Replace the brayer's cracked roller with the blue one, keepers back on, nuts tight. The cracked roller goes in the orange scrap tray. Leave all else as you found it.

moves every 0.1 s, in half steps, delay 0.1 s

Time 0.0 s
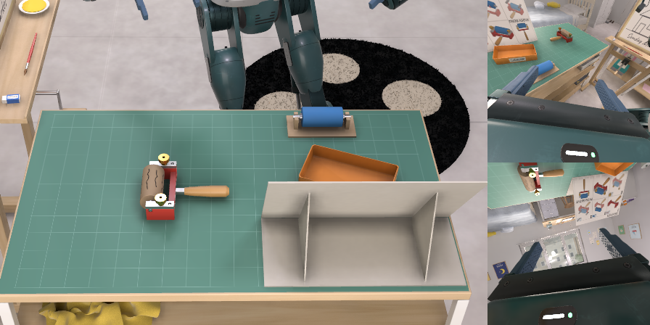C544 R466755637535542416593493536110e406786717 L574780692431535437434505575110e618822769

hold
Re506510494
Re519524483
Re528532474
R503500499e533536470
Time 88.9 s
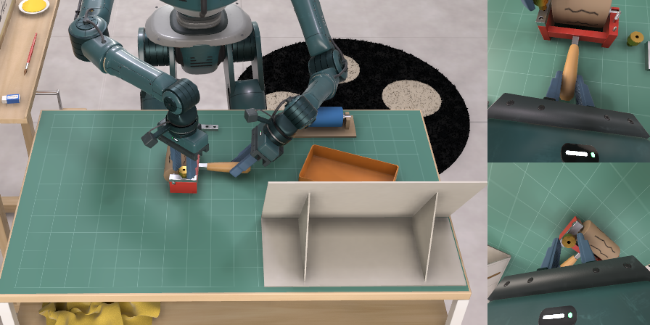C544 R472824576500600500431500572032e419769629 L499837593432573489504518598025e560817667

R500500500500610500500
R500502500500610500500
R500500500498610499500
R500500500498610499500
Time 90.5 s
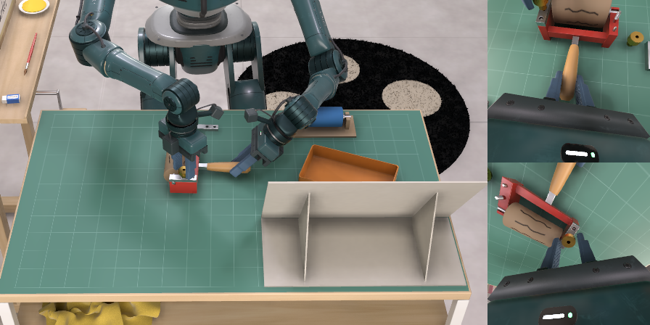C544 R472824576500600500551500414032e419773629 L499837593432573489504518598025e560817667

R500500500500610500500
R500500500500610500500
R500500500500602500500
R500500500500566500500
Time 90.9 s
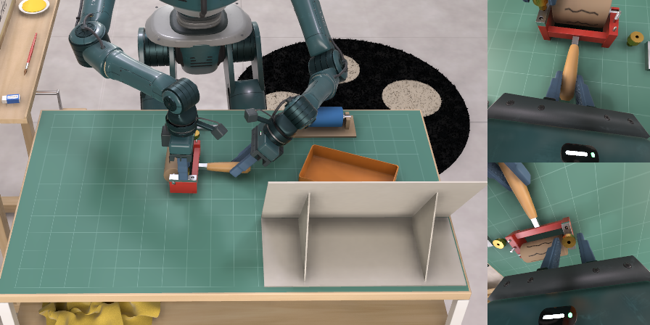C544 R472824576500600500475500403032e419774629 L499837593432573489504518598025e560817667

hold
hold
hold
R501500498500500500468
hold
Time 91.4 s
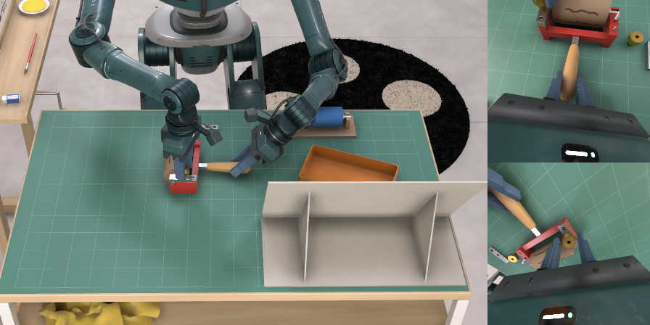C544 R472824576500600500465500406032e419774629 L499837593432573489504518598025e560817667

R500500500
hold
hold
hold
R500500500500476500500
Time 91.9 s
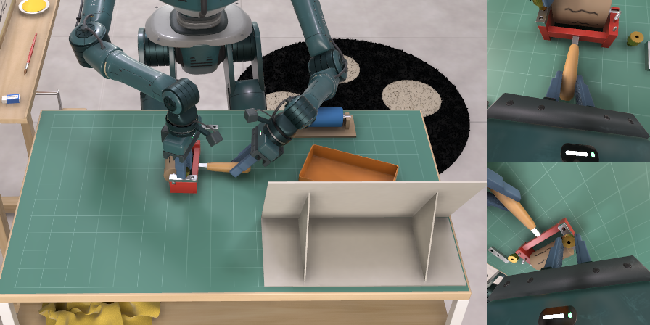C544 R472824576500600500465500406023e419774629 L499837593432573489504518598025e560817667

R500500500500432500500
R500500500502400501500
R500500500502392501500
R500500500500390500500
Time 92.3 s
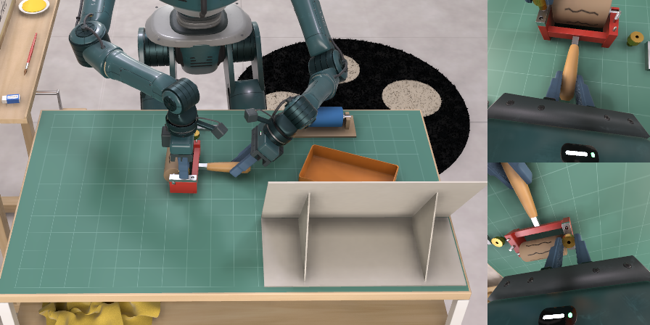C544 R472824576500600500516500401023e419773629 L499837593432573489504518598025e560817667

R500500500500390500500
R500500500502390501500
R500500500502390501500
R501500498500390500500
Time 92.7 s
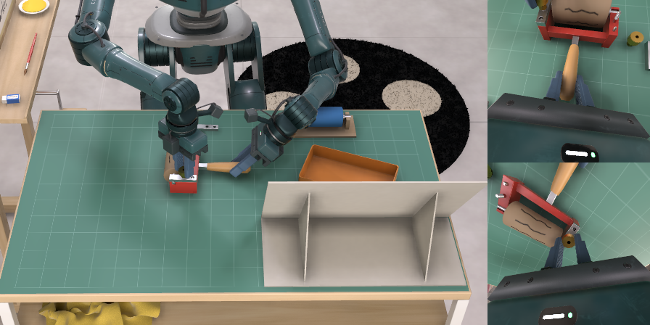C544 R472824576500600500577500436023e419772629 L499837593432573489504518598025e560817667

R501500498500388500500
R501500498500390500500
R501500498500390500500
R501500498500390500500
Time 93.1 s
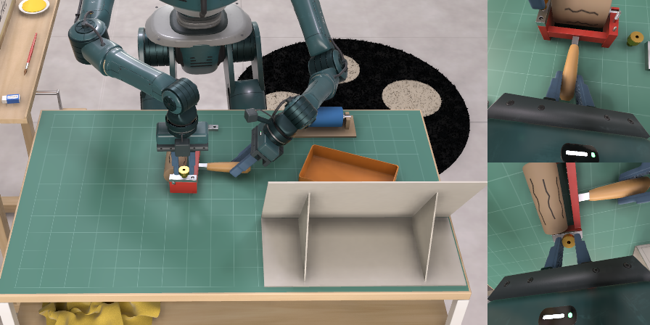C544 R472824577500600500598500522023e419771629 L499837593432573489504518598025e560817667

R501500498500390500500
R501500498500388500500
R501500498500388500500
R501500498500390500500
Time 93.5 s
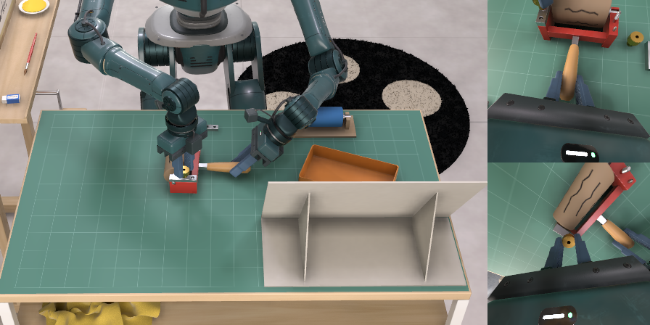C544 R471824576500600500551500586023e419770629 L499837593432573489504518598025e560817667

R501500498500390500500
R503500499500390500500
R502500501502390501500
R502500501502390501500
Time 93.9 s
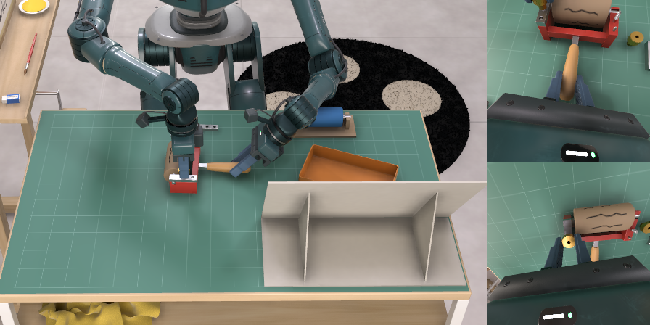C544 R471824576500600500472500596023e419770629 L499837593432573489504518598025e561817667

R502500501502388501500
R502500501502390501500
R500500500500390500500
R500500500500390500500
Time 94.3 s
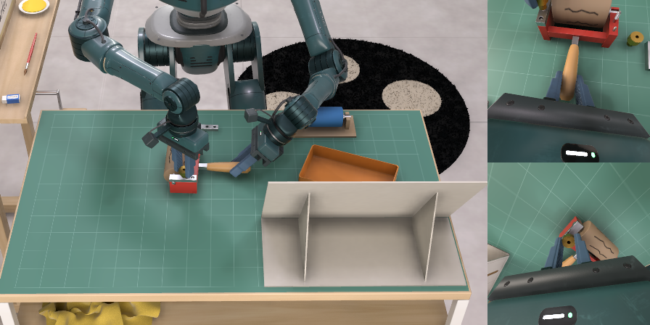C544 R472824576500600500416500554023e419769629 L499837593432573489504518598025e561817667

R500500500502390501500
R500500500502390501500
R500500500502390501500
R500498500500414500500
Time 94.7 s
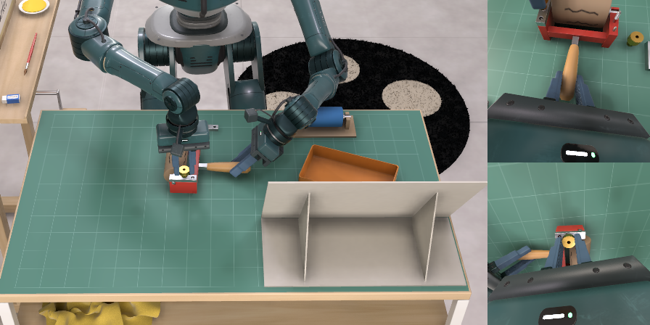C544 R472824576500600500406500467023e419769629 L499837593432573489504518598025e561817667

R500494500500456500500
R500492500
R500488500
R500484500
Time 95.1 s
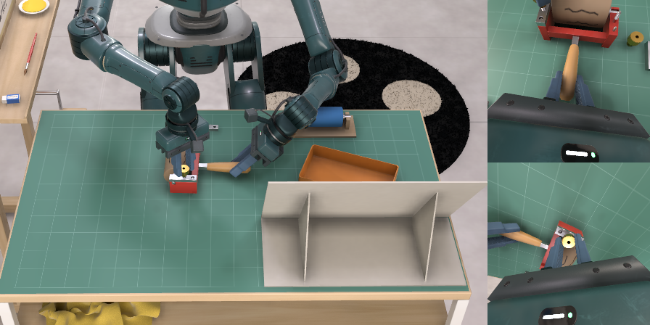C544 R472822576500600500419500441023e419768629 L499837593432573489504518598025e560817667

R500480500
R500480500
R500480500
R500486500
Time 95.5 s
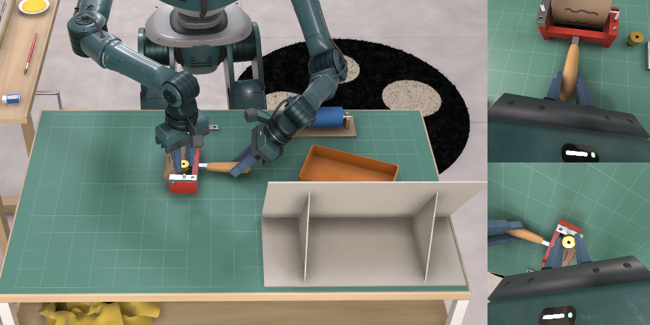C544 R472818576500600500419500441023e419766629 L499837593432573489504518598025e560817667

hold
hold
hold
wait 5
R479498493500508500500
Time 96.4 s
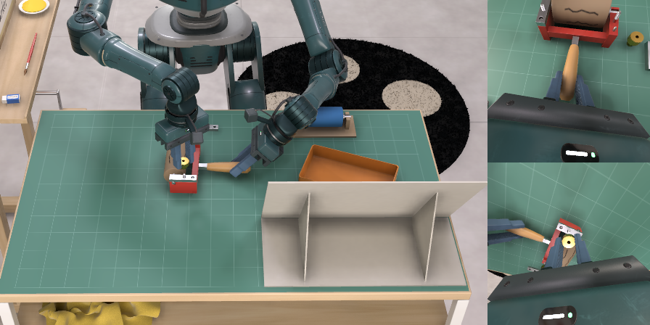C544 R472817576500600500419500441023e419765629 L499837593432573489504518598025e560817667

R456498485500516500500
R430498477500526500500
R420500476500530500500
R418508475500534500500
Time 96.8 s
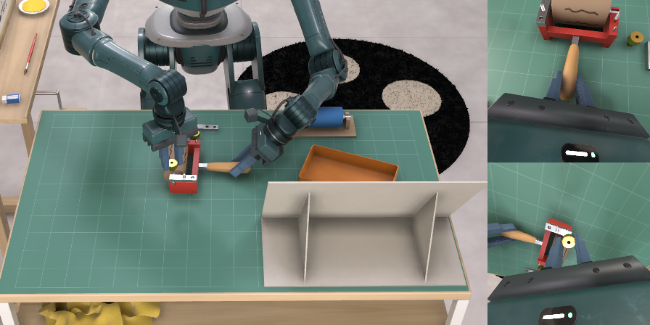C544 R461817573500600500412500453023e410765629 L499837593432573489504518598025e560817667

R430520477500534500500
R455546486500534500500
R479566493500532500500
R495568497500524500500
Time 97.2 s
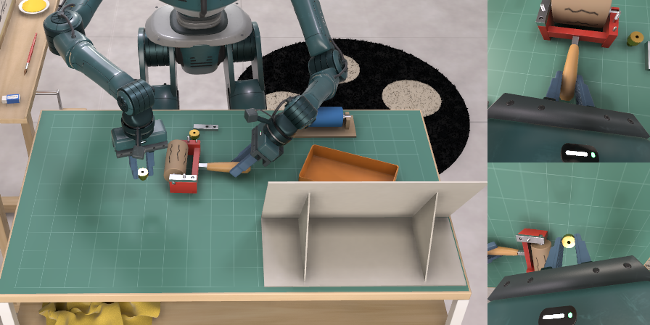C544 R448821570500600500404500473023e405768630 L499837593432573489504518598025e561817667

R501552498500518500500
R502536501500510500500
R500524500
R500514500
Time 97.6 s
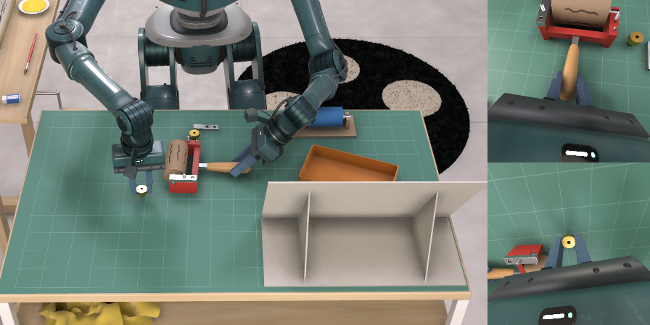C544 R448834570500600500401500487023e405774631 L499837593432573489504518598025e560817667

R500508500
R500504500
R500502500500500500513
hold
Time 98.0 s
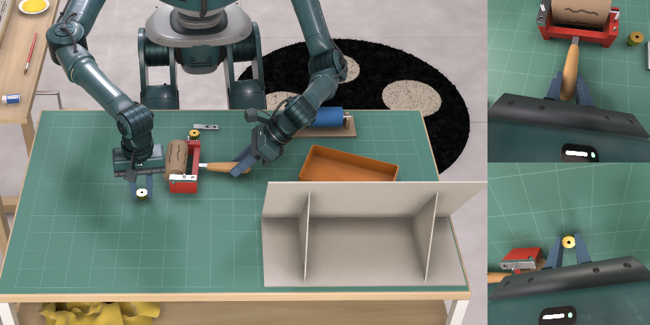C544 R447836570500600500401500487023e405775631 L499837593432573489504518598025e560817667

hold
hold
hold
hold
R500480500500502500500
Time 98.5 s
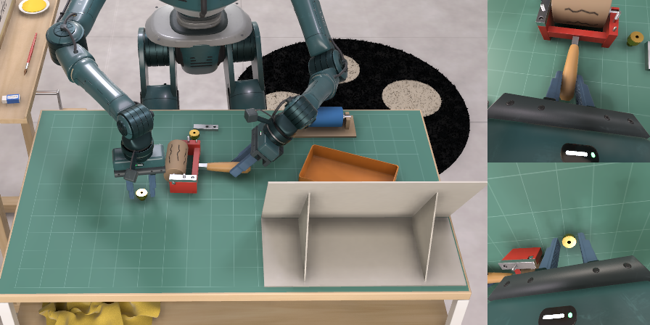C544 R448836570500600500401500487036e405775631 L499837593432573489504518598025e560817667

R500456500500506500500
R504432500500510500500
R514426503500512500538
R542444512500512500500
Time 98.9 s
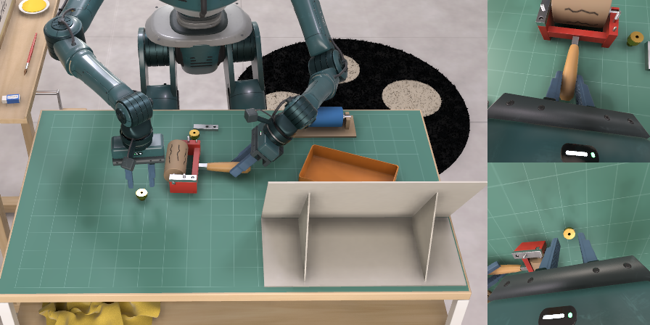C544 R449823570500600500400500494040e405769630 L499837593432573489504518598025e560817667

R568472522500512500500
R581492527500512500500
R579500526500510500500
R566504521500508500500
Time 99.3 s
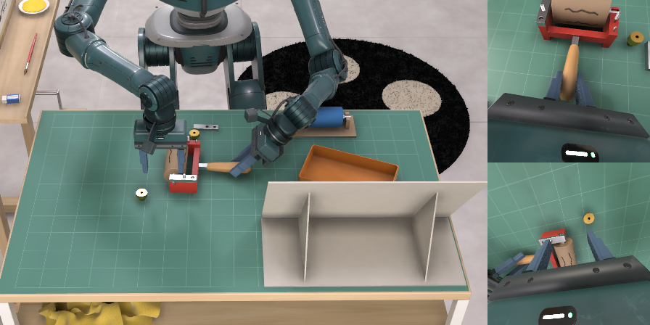C544 R463819574500600500400500501072e411767629 L499837593432573489504518598025e560817667

R547506514500506500500
R523504508
hold
hold
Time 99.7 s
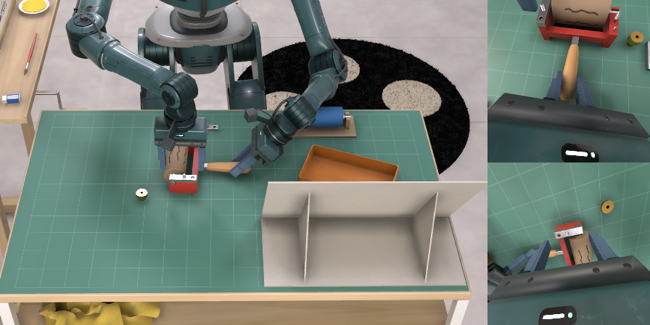C544 R471820577500600500400500505074e418767629 L499837593432573489504518598025e560817667

hold
hold
R501516498
R501530498500502500500
R501534498
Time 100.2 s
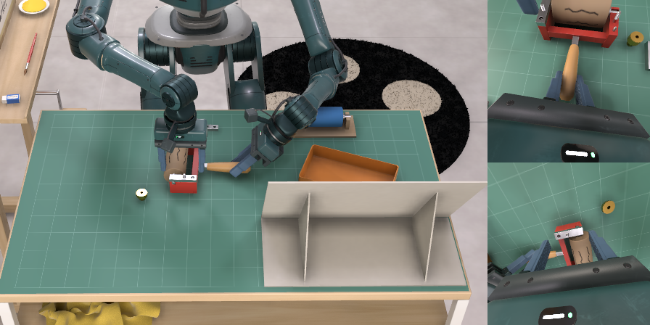C544 R471823577500600500400500505074e418769629 L499837593432573489504518598025e560817667

R500526500
R500522500
R500520500
R500514500
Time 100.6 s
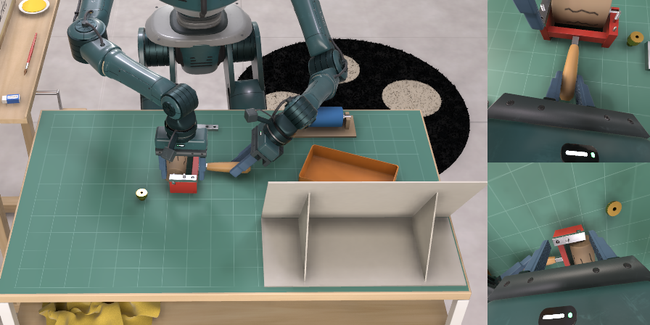C544 R471828577500600500400500506074e418771629 L499837593432573489504518598025e560817667

hold
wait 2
R501500498500500500460
R501500498500500500460
R500500500500500500460
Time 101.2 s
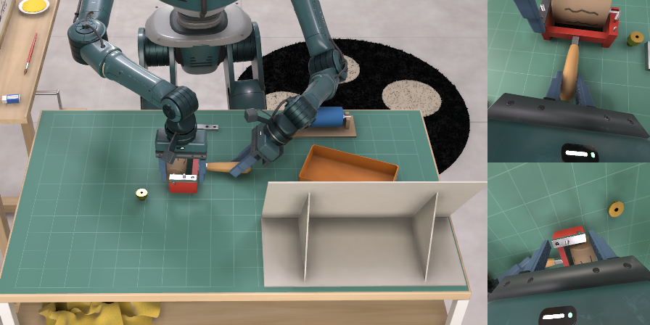C544 R471829576500600500400500506074e418772629 L499837593432573489504518598025e560817667

hold
R500500500
hold
R500500500500500500460
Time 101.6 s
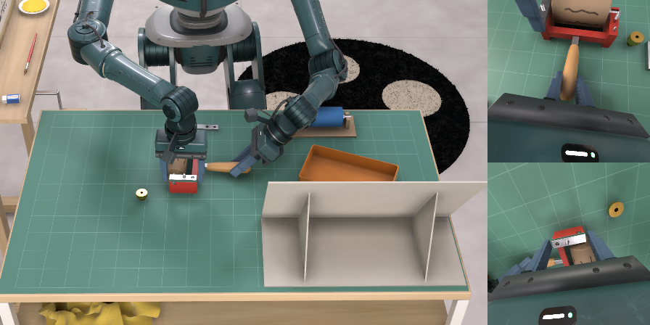C544 R471829576500600500400500506062e418772629 L499837593432573489504518598025e560817667

R500500500500500500490
R500498500500500500490
R500496500500500500490
R501490498
